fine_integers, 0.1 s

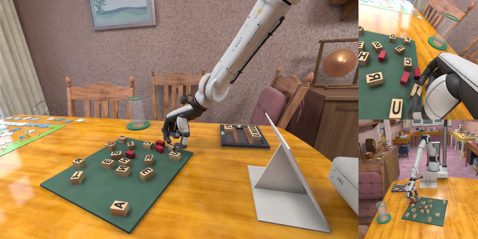R 656 -245 27, 16 22 -96, 80 -61 -1, 15, tips 24 40 155, 24 92 157, 9 61 106, -14 57 94, -30 56 84. Base. Camera 471 361 376, 23 -91 -35, -97 -23 -4
65581,-24497,2669,-26766,-13244,-3685,1523,2434,4038,15528,2421,9234,15716,905,6148,10553,-1446,5721,9350,-2999,5554,8416,0,0,0

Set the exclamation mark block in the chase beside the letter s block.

65584,-24492,2651,-26766,-13245,-3684,49,2481,4621,15225,2577,8420,15366,905,6149,10203,-1446,5721,9100,-2999,5554,8216,-17,-1,0
